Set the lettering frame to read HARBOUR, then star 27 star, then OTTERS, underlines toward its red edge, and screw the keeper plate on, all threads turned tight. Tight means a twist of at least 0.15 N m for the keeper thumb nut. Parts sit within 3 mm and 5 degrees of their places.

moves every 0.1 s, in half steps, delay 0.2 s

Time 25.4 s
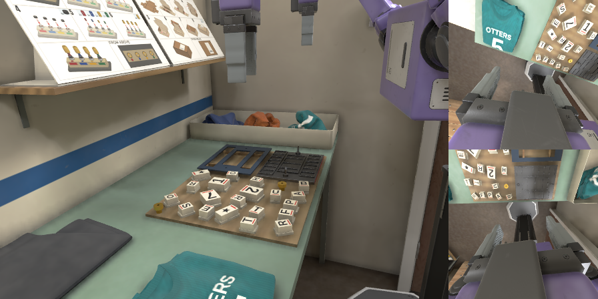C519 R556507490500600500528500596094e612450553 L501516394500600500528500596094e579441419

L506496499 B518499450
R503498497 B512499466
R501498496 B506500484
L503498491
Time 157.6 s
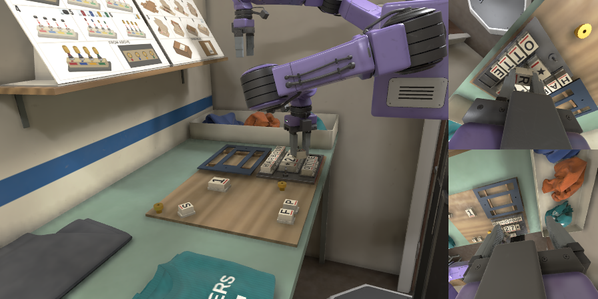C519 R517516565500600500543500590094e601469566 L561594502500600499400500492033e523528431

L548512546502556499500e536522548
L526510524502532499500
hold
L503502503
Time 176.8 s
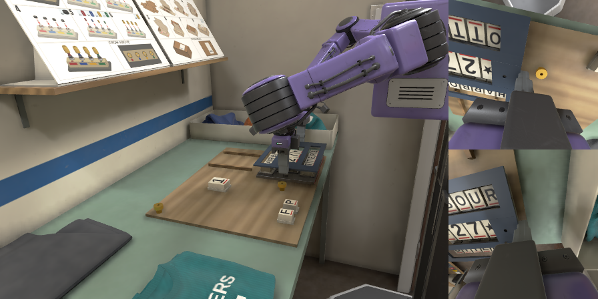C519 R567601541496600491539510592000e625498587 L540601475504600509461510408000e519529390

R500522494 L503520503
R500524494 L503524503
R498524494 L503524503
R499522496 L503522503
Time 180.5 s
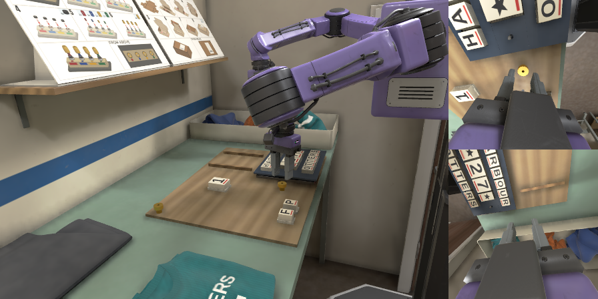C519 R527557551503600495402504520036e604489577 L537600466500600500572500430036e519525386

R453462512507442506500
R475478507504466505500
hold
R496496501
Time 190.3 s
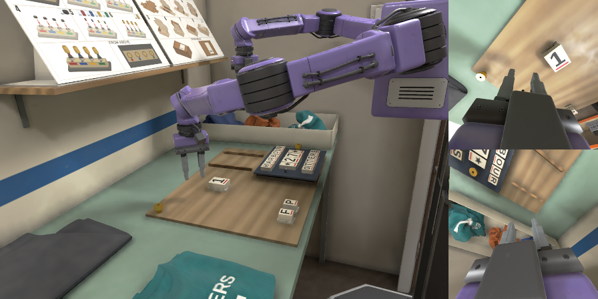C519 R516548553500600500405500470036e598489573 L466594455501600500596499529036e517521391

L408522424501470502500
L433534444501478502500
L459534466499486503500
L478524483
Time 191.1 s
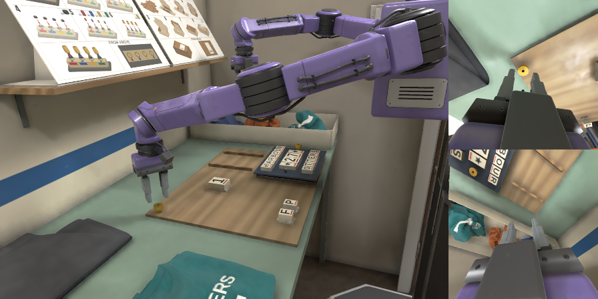C519 R516548553500600500405500470036e597489573 L447600440500600500587500549036e517523398

hold
L500518500
L500534500
L500540500
L500534500
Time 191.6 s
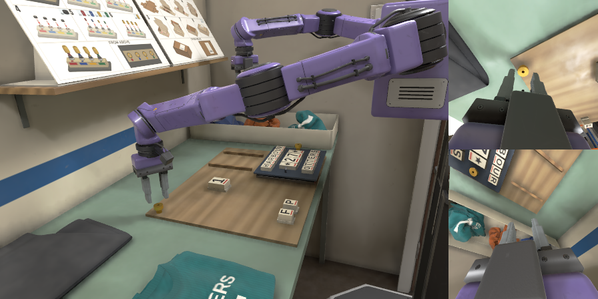C519 R516548553500600500405500470036e597489573 L447602440500600500587500549036e517524399

L501522502
L500512500
hold
hold
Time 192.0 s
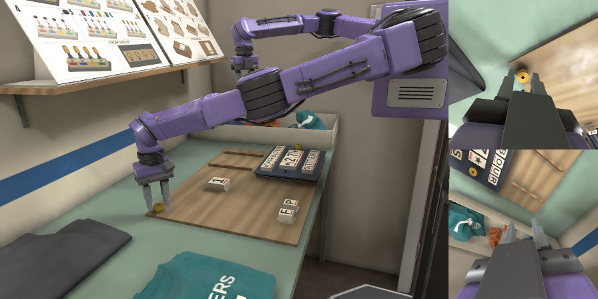C519 R516548553500600500405500470036e597489573 L447606440500600500587500549036e517526401

hold
R504504499500496500500 L500500500500500500479
R509508496500490500500 L500496500
R519516493500478500500 L500478500
R530526488500466500500 L500456500
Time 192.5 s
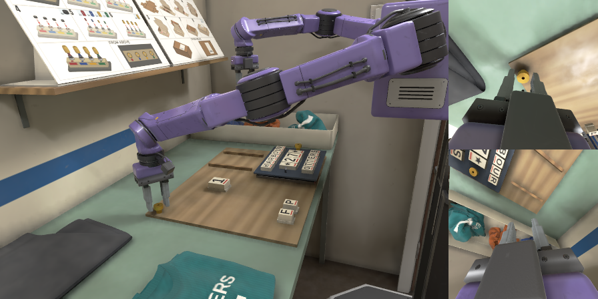C519 R516548553500600500405500469036e598490573 L447607440500600500587500549025e517526401

R540536482500454500500 L502438499e499478468
R548542479500444500500 L504432500
R553548475500438500500 L513440506500496500500
R555550477500436500500e533534526 L524456512500490500500
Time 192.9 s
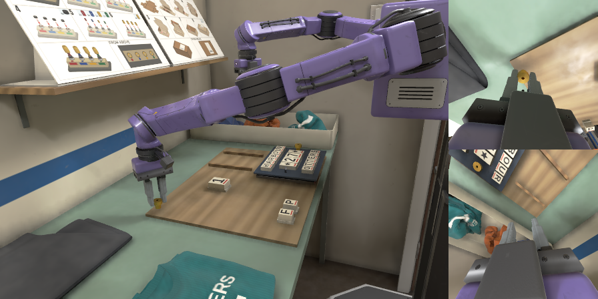C519 R521552551500600500412500452036e601492577 L447600440500600500587500549024e517523397

R555550477500434500500e535536525 L550472524500480500500
R557550476500434500500e535538523 L578482536500470500500
R557550476500434500500e534538521 L610490547500460500500
R557550476500434500500 L634494558501452497500
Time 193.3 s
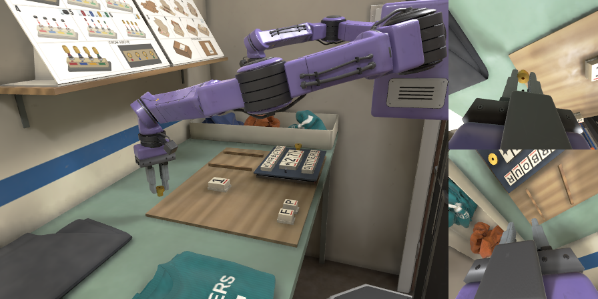C519 R529560548500600500434500425036e607498581 L452593442499600500584501554024e517520391

R557552476500436500500 L650498566501446497500e507484463
R557552476499436498500 L656500571501444497500e505488474
R557552476499434498500 L658502570501442497500e502494489
R555550477500434500500 L658500570501442497500e499496503
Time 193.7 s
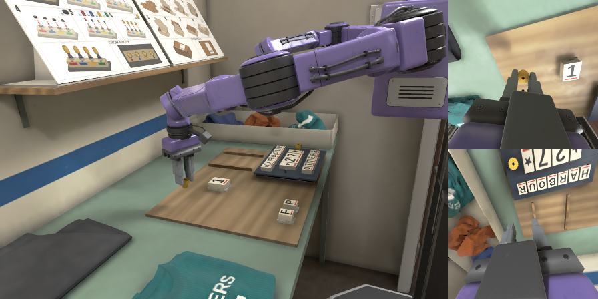C519 R538569544500600500465500406036e612503583 L472592452499600500567501574024e518517384

R555550477500434500500 L658500570501442497500e495496515
R557550476500434500500 L658500570501442497500e491496531
R557550476500436500500 L658500570499442498500e488496541
R555550477500436500500 L658500572499442498500e486500559
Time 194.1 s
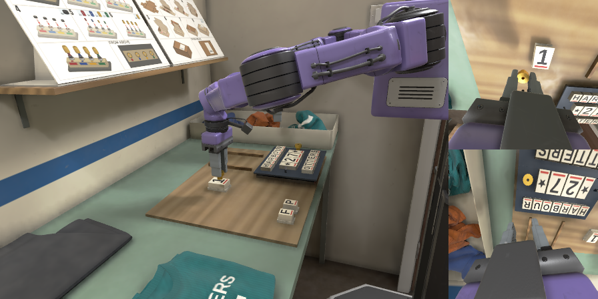C519 R547577540500600500501500400036e617508585 L496592463499600500541500591024e518516385

R555552475500436500500 L656500571500442500500e486498570
R555552475499436498500 L653500569500444500500e487500578
R552548478499440498500 L642502561502448499500
R544544481500448500500 L623504553502454499500
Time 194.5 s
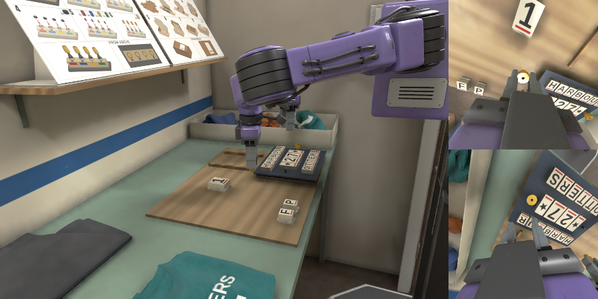C519 R555585536500600500536500407036e621512586 L521592474499600500510501599024e516516395

R535536484498460501500 L593506541502464499500
R524530489498474501500 L565508529499476498500
R512518493500486500500 L536506516499486498500
R506510498
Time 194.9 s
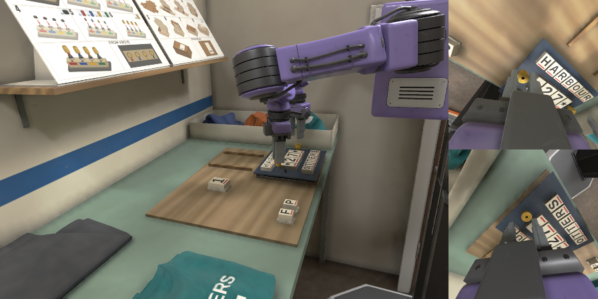C519 R562592533500600500560500420036e624515586 L540593482499600500486500599024e515516406

hold
hold
hold
R500514500500486500500 L500504500
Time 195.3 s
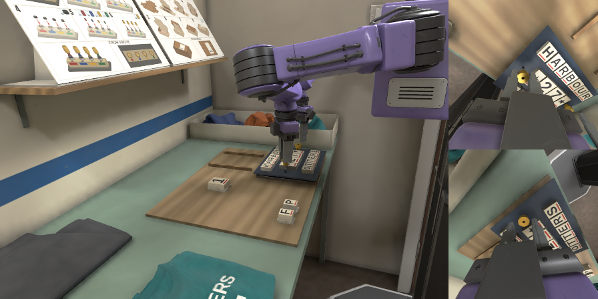C519 R563593533500600500563500423036e624516586 L543594484500600500482500598024e515516408

R500528500500472500500 L500510500
R499534498500460500500 L500514500e502514499
R500530500500458500500 L500516500e502518495
R500520500500468500500 L500512500e502512499
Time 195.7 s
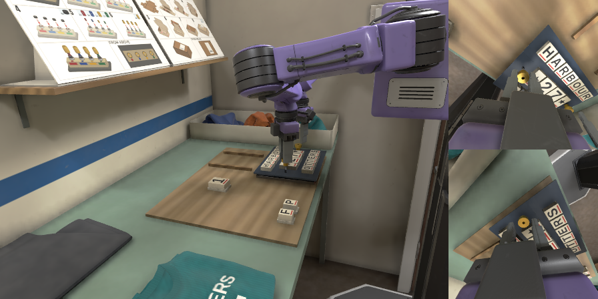C519 R563596533500600500570500428036e623517586 L543595484500600500482500598024e515516408

hold
hold
hold
hold
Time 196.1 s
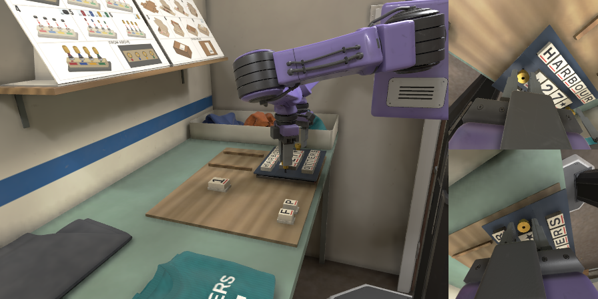C519 R563599533500600500581500441036e623518586 L543597484500600500482500598024e515518408

hold
R500500500500500500479 L500502500500512500500
L500504500500528500500
R500500500 L500506500500564500500e502514495
L500508500500600500500
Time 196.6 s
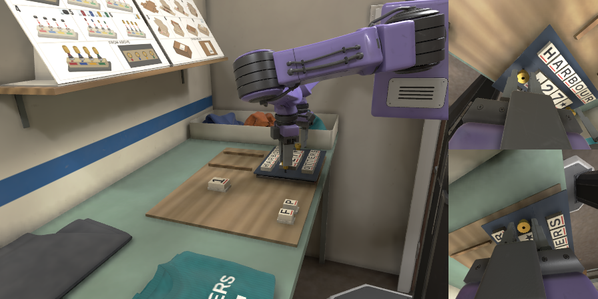C519 R563599533500600500581500441025e623518586 L543597484500600500485500599024e515518408

L500508500500626500500e503520492
L500506500500638500500e504522494
L500506500500638500500
L500506500500630500500e502514495
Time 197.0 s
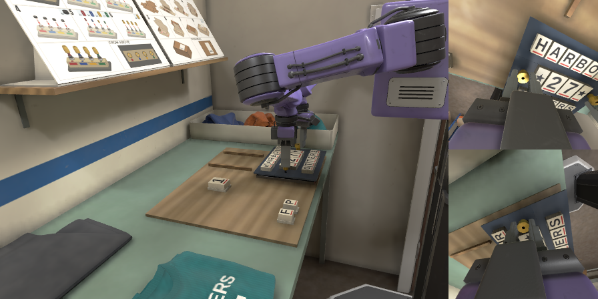C519 R563599533500600500581500441025e623518586 L543598484500600500537500593024e516521408

L500508500500594500500
R500500500500508500500 L500508500500560500500
R500500500500546500500e502504499 L500504500500562500500e502512495
R500500500500592500500 L500502500500584500500
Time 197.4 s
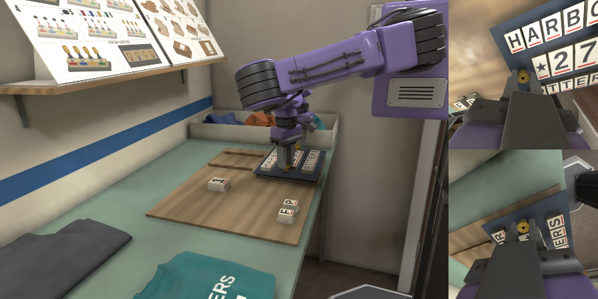C519 R563599533500600500581500441025e623518586 L543599484500600500585500552024e516523407

R500500500500628500500e502500499 L500502500500610500500e502512495
R500500500500646500500 L500502500500622500500
R500500500500654500500e500498500 L500502500500626500500e502512495
R500500500500656500500 L500502500500628500500
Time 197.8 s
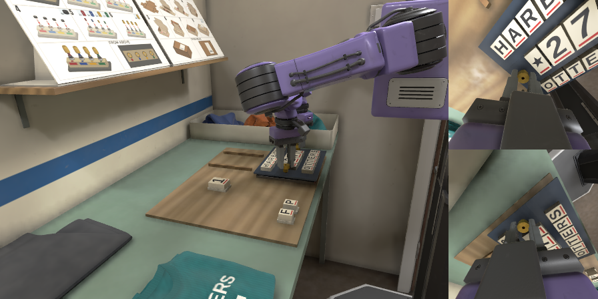C519 R563599533500600500544500410025e623518586 L543599484500600500600500509024e517524407

R500500500500656500500e500500500 L500502500500630500500e503516492
R500500500500656500500 L500502500500630500500
R500500500500656500500e500498500 L500502500500630500500e505516496
R500500500500656500500 L500502500500630500500
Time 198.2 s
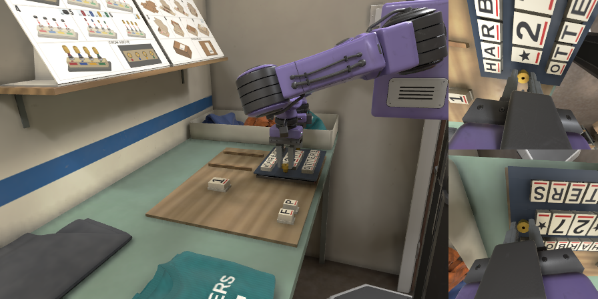C519 R563599533500600500462500407025e623518586 L543599484500600500582500442024e517526406

R500500500500656500500e498498501 L500502500500630500500e505512496
R500500500500656500500 L500502500500630500500
R500500500500656500500e498500501 L500502500500630500500e505512496
R500500500500656500500 L500502500500630500500
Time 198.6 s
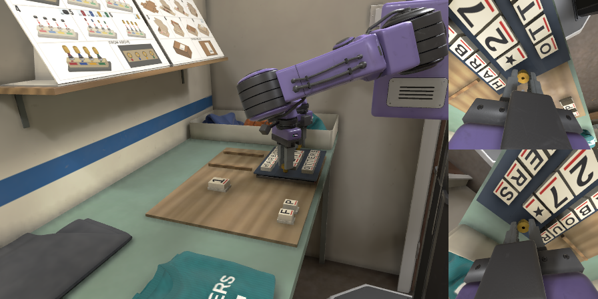C519 R563599533500600500405500468025e623517586 L543599484500600500524500403024e518527406

R500500500500656500500e498500501 L500502500500630500500e505514496
R500500500500656500500 L500502500500628500500
R500500500500656500500e497498499 L500502500500628500500e505514496
R500500500500656500500 L500502500500630500500
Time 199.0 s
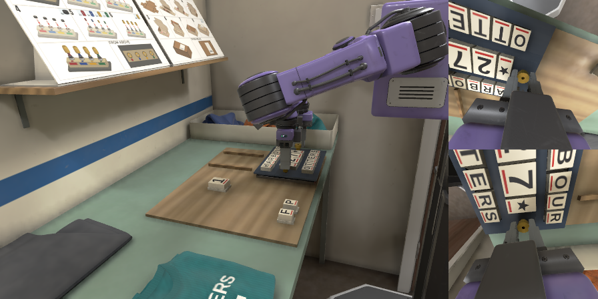C519 R563599533500600500413500550025e622517586 L543599484500600500455500411024e518529405

R500500500500656500500e497498499 L500502500500630500500e503510497
R500500500500656500500 L500502500500630500500e503510497
R500500500500656500500 L500502500500630500500e505514496
R500500500500656500500 L500502500500630500500
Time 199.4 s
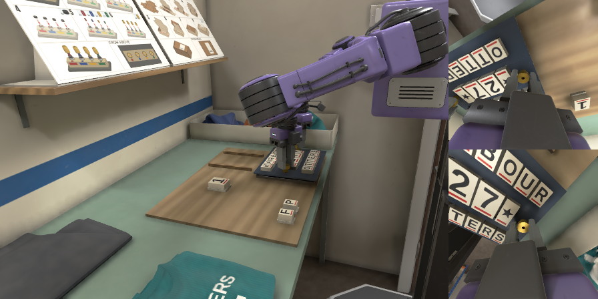C519 R563599533500600500480500598025e622516586 L543599484500600500408500461024e518530405

R500500500500656500500e498496501 L500502500500630500500e505512496
R500500500500648500500 L500502500500624500500
R500500500500608500500 L500502500500590500500
R500500500500564500500 L500502500500552500500
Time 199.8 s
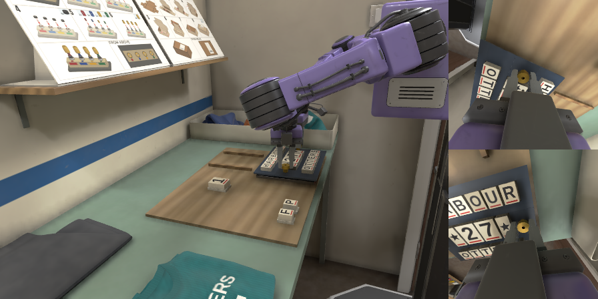C519 R563599533500600500561500579025e621515586 L543599484500600500405500531024e519532404

hold
hold
hold
hold
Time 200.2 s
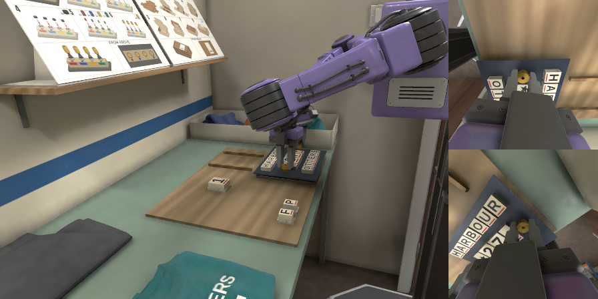C519 R563599533500600500586500552025e621515586 L543599484500600500419500558024e519532404

R500500500500500500510 L500502500500500500510
hold
hold
hold
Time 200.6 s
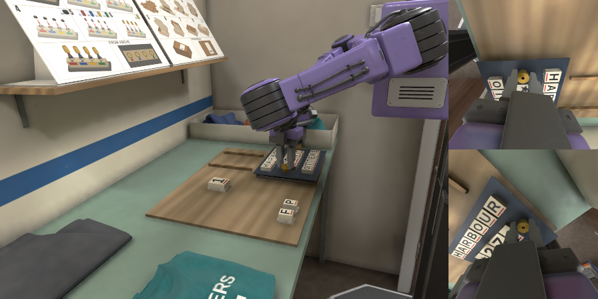C519 R563600533500600500586500551035e621515586 L543600484500600500419500559034e519532404

R500500500500492500500 L500500500500492500500
R500500500500456500500e504506500 L500500500500450500500e500502500
R500500500500414500500 L500500500500404500500e500500500
R500500500500380500500 L500500500500366500500
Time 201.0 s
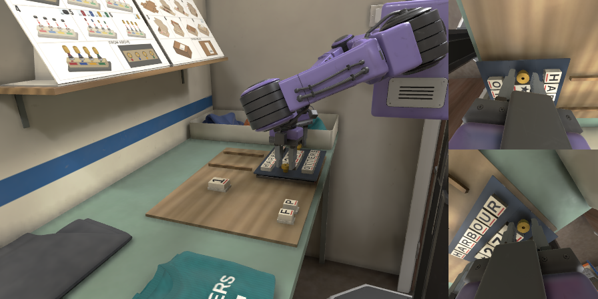C519 R563600533500600500583500556035e621515586 L543600484500600500416500554034e519532404

R500500500500364500500e502506499 L500500500500348500500e497492503
R500500500500358500500 L500500500500342500500e497492503
R500500500500356500500 L500500500500340500500
R500500500500356500500e502504499 L500498500500340500500e497490503
